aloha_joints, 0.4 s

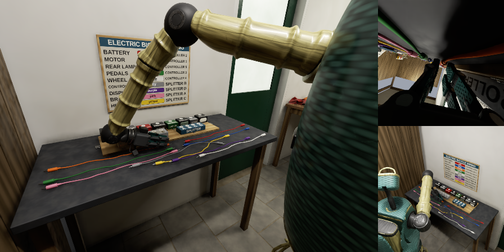R joints 108 -15 12 75 -47 -97 -18, 721 -143 33, -40 -85 -35, 90 -43 0, 18. Torso joints 655. Base. Camera 194 378 408, 54 -75 -37, -80 -59 3
[1.878, -0.259, 0.215, 1.317, -0.816, -1.688, -0.319, 0.16, 0.655, 0.000, 0.000, 0.000]

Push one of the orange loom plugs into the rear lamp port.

[1.876, -0.257, 0.215, 1.315, -0.817, -1.679, -0.316, 0.00, 0.655, 0.000, 0.000, 0.000]
